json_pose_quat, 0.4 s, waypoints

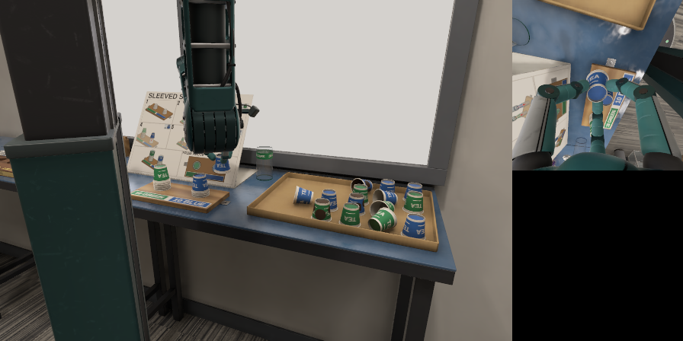R 160 295 123, 1 1 -100, -87 -49 -1, 30, tips 0 -24 152, 20 12 152, -20 11 152. Base. Camera -27 -532 356, 31 90 -31, 94 -33 -1
{"arm": {"position": [0.160, 0.295, 0.123], "rotation": [0.005, -0.864, 0.503, -0.003], "gripper": 0.030, "thumb": [0.000, -0.024, 0.152], "index": [0.020, 0.012, 0.152], "middle": [-0.020, 0.011, 0.152]}, "base": [0.000, 0.000, 0.000]}

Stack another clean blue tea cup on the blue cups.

{"arm": {"position": [0.101, 0.308, 0.124], "rotation": [0.001, -0.899, 0.438, -0.001], "gripper": 0.015, "thumb": [0.000, -0.019, 0.150], "index": [0.014, 0.008, 0.149], "middle": [-0.014, 0.008, 0.149]}}
